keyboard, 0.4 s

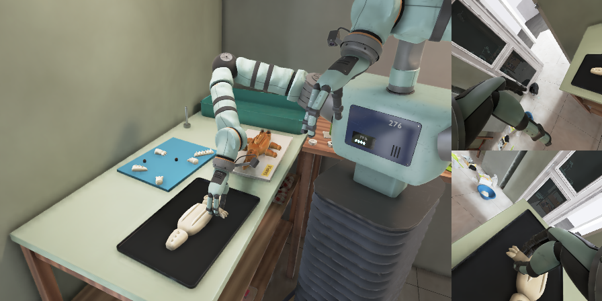R -12 564 694, 0 100 0, -47 0 -88, 16, tips 15 24 105, 18 52 105, 4 52 105. L 176 208 501, 0 100 0, 74 0 67, 81, tips 13 10 103, 18 -89 104, 3 -90 105. Base. Camera 1474, 1 47 88, 100 -2 0

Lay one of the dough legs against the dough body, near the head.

R> f1 x15
